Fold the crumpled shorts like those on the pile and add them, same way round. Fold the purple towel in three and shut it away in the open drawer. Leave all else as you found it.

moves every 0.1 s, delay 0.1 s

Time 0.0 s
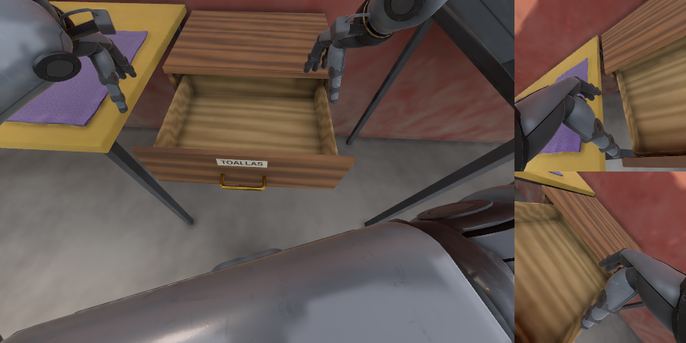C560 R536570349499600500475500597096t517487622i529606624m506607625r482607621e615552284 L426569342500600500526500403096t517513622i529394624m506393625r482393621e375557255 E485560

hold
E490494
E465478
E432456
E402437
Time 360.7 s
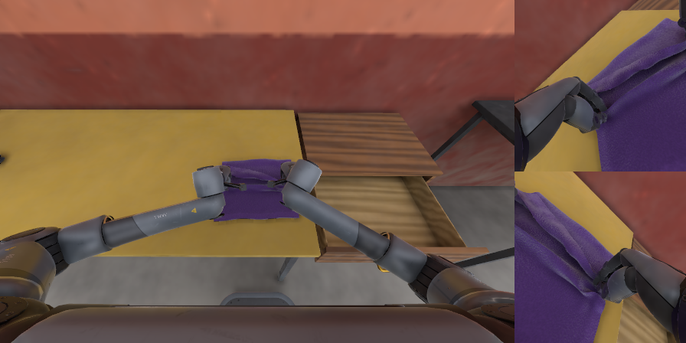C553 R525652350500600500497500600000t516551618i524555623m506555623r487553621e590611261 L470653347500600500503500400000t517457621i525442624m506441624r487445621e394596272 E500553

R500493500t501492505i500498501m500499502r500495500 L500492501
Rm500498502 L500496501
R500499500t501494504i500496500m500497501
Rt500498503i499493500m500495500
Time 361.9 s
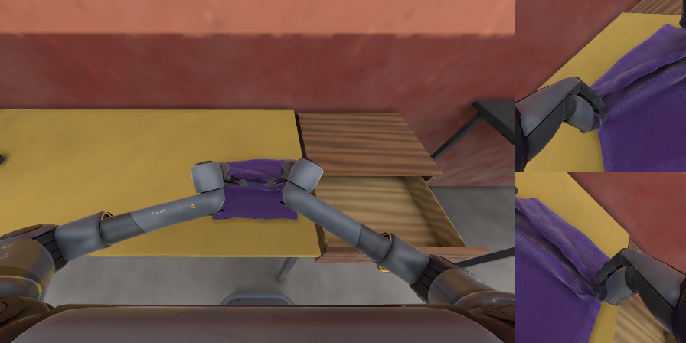C553 R526649350500600503498497600006t517536623i524558624m506558624r486558621e590611261 L470650347500600500503500400000t517457621i525442624m506441624r487445621e394595273 E500553

R500500500502501501500t500498500i500502500m500502500r500502500
R500500500502501500500t500493500i501507500m500507500r499507500
R499501500502500500500t500497500i500502500m500502500r500502500
R500502500502500500500t500493500i501506500m500506500r499506500
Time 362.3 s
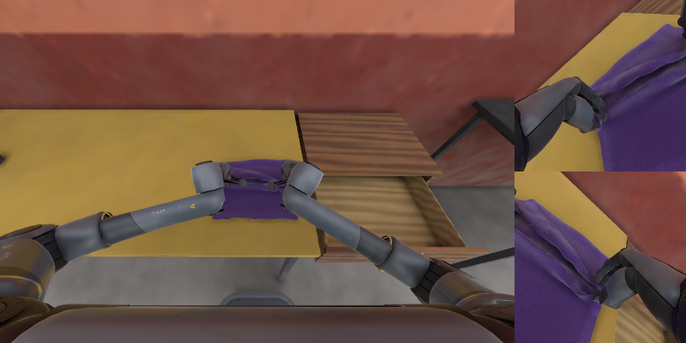C553 R526649350500600506499494600017t517530623i525564624m506564624r486564621e590611259 L470650347500600500503500400000t517457621i525442624m506441624r487445621e394595273 E500553

R501503499502500500500t500497500i500502500m500502500r500502500
R500504499502500500500t500494500i501505500m500505500r500505500
R500505499502500500500t500498500i500502500m500502500r500502500
R500506500502500500500t500495500i500505500m500505500r500505500
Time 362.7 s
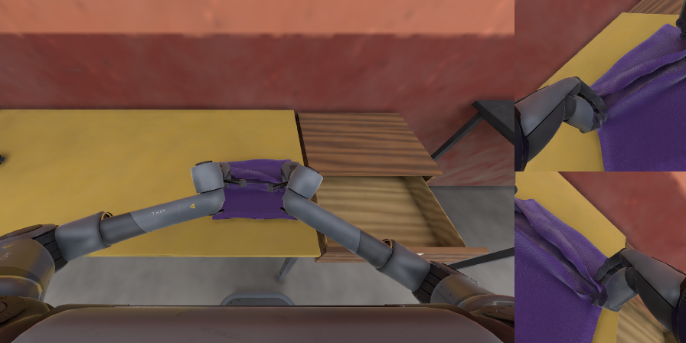C553 R526650350500600509499491600028t517524623i526569624m506569624r485569621e590612258 L470650347500600500503500400000t517457621i525442624m506441624r487445621e394595273 E500553

R500506500502500500500
hold
hold
hold
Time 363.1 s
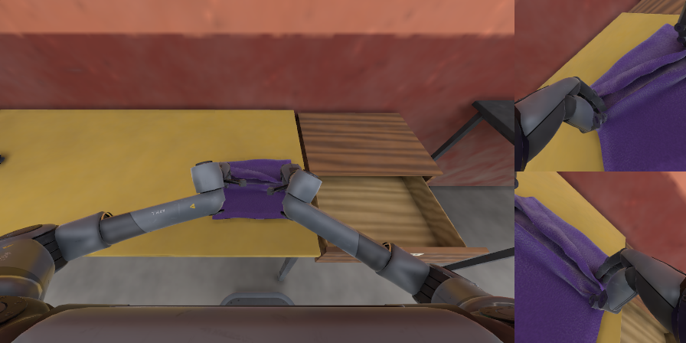C553 R526652350500599511499489599037t517520623i526573624m506573624r485574621e590612256 L470650347500600500503500400000t517457621i525442624m506441624r487445621e394595273 E500553

R500501500
hold
R500502500
R500502500
R500503500
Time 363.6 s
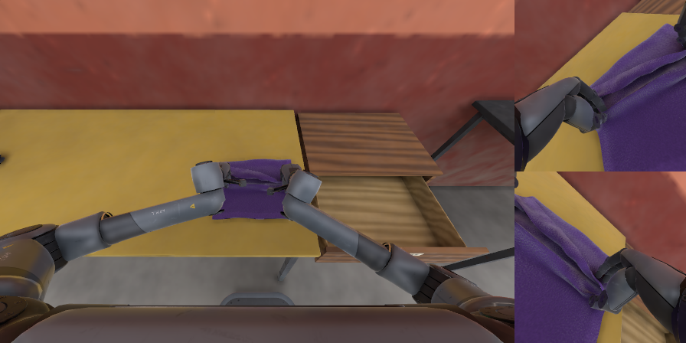C553 R526653350500599511499489599037t517520623i526574624m506574624r485574621e590612256 L470650347500600500503500400000t517457621i525442624m506441624r487445621e394595273 E500553

hold
R500502500
R500503500
R500503500t500498500i500502500m500502500r500502500
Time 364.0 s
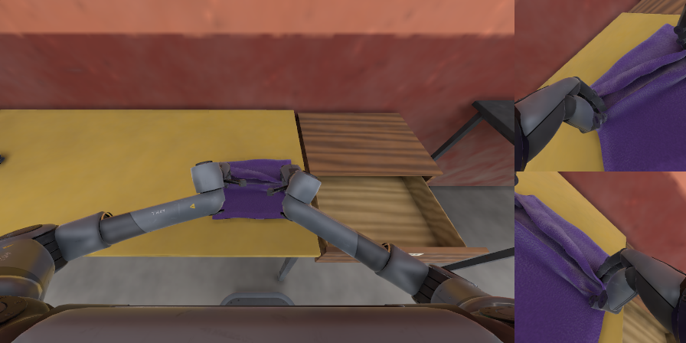C553 R526654350500599511499489599037t517520623i526574624m506574624r485574621e590613256 L470650347500600500503500400000t517457621i525442624m506441624r487445621e394595273 E500553

R500502501t500497500
R500502502t500496500i500503500m500503500r500502500
R500502503t500494500i500503500m500503500r500503500
R500502503
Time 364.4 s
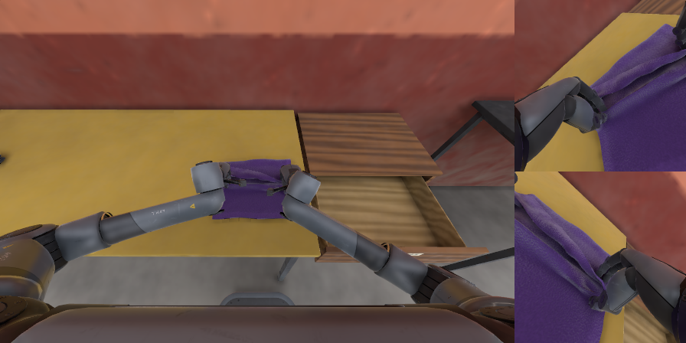C553 R525654351500599511499489599041t516518623i526575624m506576624r485576621e590613257 L470650347500600500503500400000t517457621i525442624m506441624r487445621e394595273 E500553

R500502503t501493501i500504500m500504500r500504500
R501502503i500503500m500503500
R501502502t501492500i500505500m500505500r500504500
R500502502499500500500t501494500i500502500m500502500r500502500
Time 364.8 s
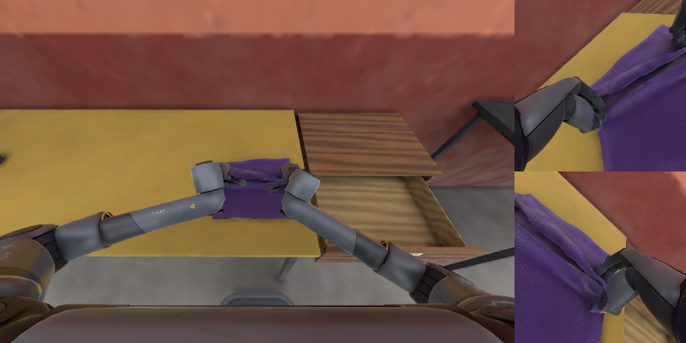C553 R525654352500599511499489599049t517513624i527579624m506580624r484580621e589613258 L470650347500600500503500400000t517457621i525442624m506441624r487445621e394595273 E500553

R500502502t501491500i500504500m500504500r500504500
R500502503
R500502503t500491500i500505500m500505500r500505500
R500502502
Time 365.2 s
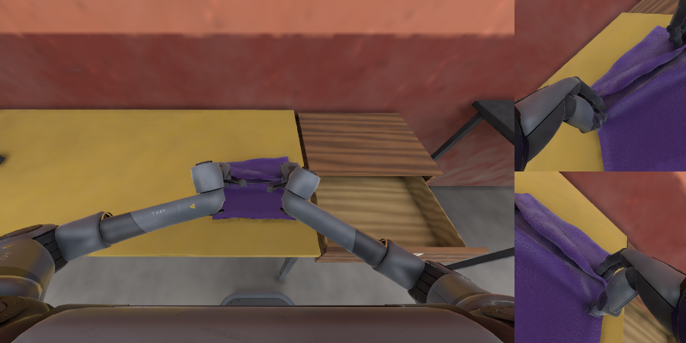C553 R525654353500600510499490600060t517507624i527583625m506583624r484584621e589612259 L470650347500600500503500400000t517457621i525442624m506441624r487445621e394595273 E500553

R500502502t500492499i500505500m500505500r500504500
R500502502t500493499i500504500m500504500r500504500
R500502502500500500500t500493499i500504500m500504500r500504500
R500501502i500504500m500504500r500504500
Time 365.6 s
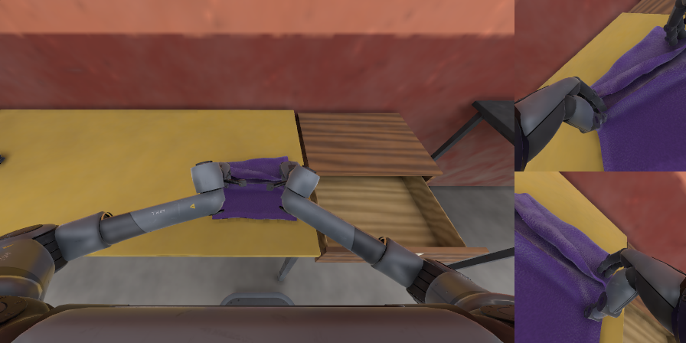C553 R525654354500600510499490600072t517500623i527589625m506589624r484589621e589612260 L470650347500600500503500400000t517457621i525442624m506441624r487445621e394595273 E500553

R500501503t501495499i500504500m500504500r500504500
R500502503t501496500i500503500m500504500r500504500
R500501503500500500500t501497500i500503500m500504500r500504500
R500501502i500503500
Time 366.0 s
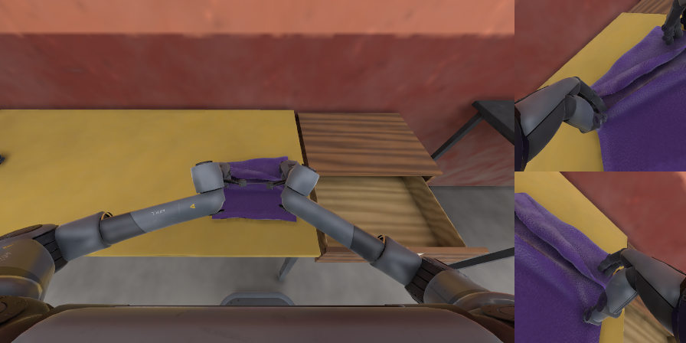C553 R525654355500600509499491600082t517494622i528593625m506593624r483594621e588612260 L470650347500600500503500400000t517457621i525442624m506441624r487445621e394595273 E500553

R500502502t500498500i500504500m500504500r500503500
R500501503500500500500r500503500
R500501503t500497500i500504500m500504500r500504500
R500502503t500499500i500502500
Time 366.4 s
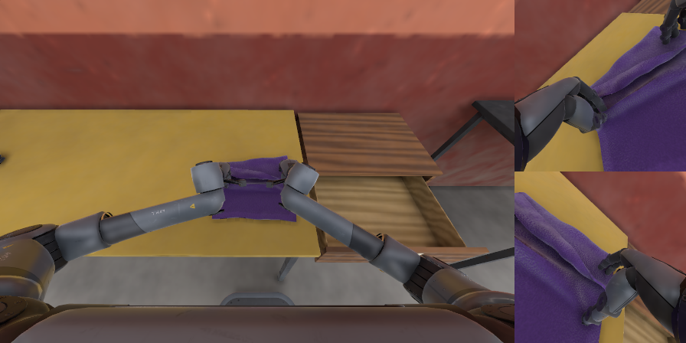C553 R525654356500600508499492600089t517491623i528598625m506597624r483598621e588612262 L470650347500600500503500400000t517457621i525442624m506441624r487445621e394595273 E500553

R501501503t500498499i500503500m500504500r500504500
R501501503r500502500
R501502503500500500500t501498498i500504499m500505500r500504500
R500501503t501501500i500501500m500501500r500501500
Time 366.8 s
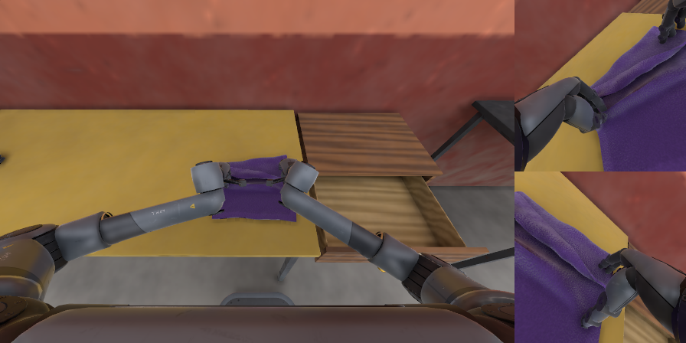C553 R525655357500600508499492600096t517488622i529602625m506601624r482602621e587612262 L470650347500600500503500400000t517457621i525442624m506441624r487445621e394595273 E500553

R500501503t501499499i500504499m500505500r500504500
R500501503t501502501m500505500
Rt501503501m500506500r500503500
R500501501t501506502
